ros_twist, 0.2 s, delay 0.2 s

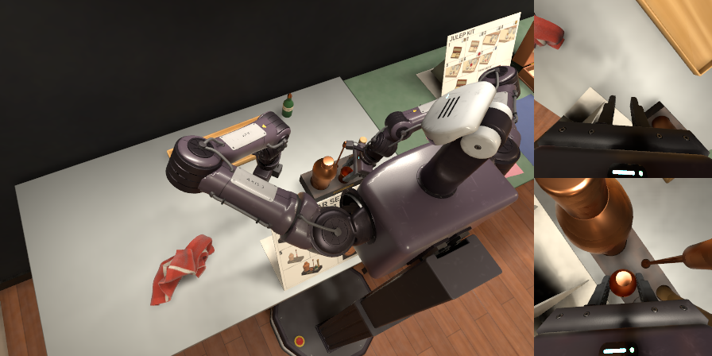R 346 -121 96, 17 30 -94, 87 -49 0, 45. L 385 198 201, 0 0 -100, 65 -76 0, 26. Base. Camera -97 488 1260, 41 -25 -88, -42 -90 6

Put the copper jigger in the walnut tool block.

right_twist: {linear: {x: -0.001, y: 0.001, z: -0.017}, angular: {x: 0.00, y: 0.00, z: 0.00}}
right_gripper: {position: 0.037}
left_twist: {linear: {x: 0.000, y: 0.000, z: 0.000}, angular: {x: 0.00, y: 0.00, z: 0.00}}
left_gripper: {position: 0.026}
cmd_vel: {linear: {x: 0.000, y: 0.000}, angular: {z: 0.00}}
